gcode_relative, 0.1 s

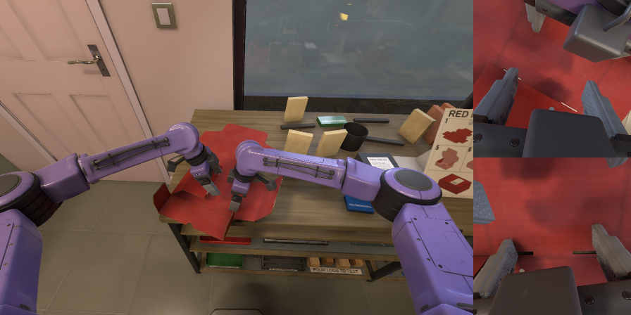R 508 -2 797, 4 17 -98, 97 -23 0, 94. L 530 69 848, 0 -35 -94, -100 2 -1, 80. Base. Head 0 47. Camera 128 0 1395, 68 0 -73, 0 -100 0

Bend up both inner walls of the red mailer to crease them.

T1 G91 G1 X0.0 Y0.0 Z0.0 A0.0 B0.0 C0.0 S94.0
T2 G91 G1 X0.2 Y4.7 Z24.0 A3.8 B-0.2 C2.2 S79.7
